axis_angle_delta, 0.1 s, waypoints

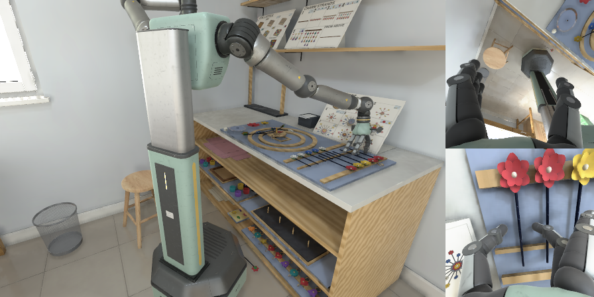R 510 -696 833, -15 -15 -98, -86 50 6, 42, tips 0 -31 145, 23 100 131, 0 29 147, -23 102 130. L 410 329 1265, 0 0 -100, 0 -100 0, 126, tips 0 76 145, 23 -74 147, 0 -74 147, -23 -74 147. Base. Camera -782 -694 1308, 77 50 -38, 54 -84 -2

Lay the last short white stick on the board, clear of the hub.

right position: 0.0 0.0 3.0; gripper: 4.2; thumb: 0.0 0.0 0.0; index: 0.0 0.3 -0.2; middle: 0.0 0.0 0.0; ring: 0.0 0.0 0.0
left position: 0.0 0.0 0.0; rotation: -0.45 -0.88 0.14 0.1
base: 0.0 0.0 0.0
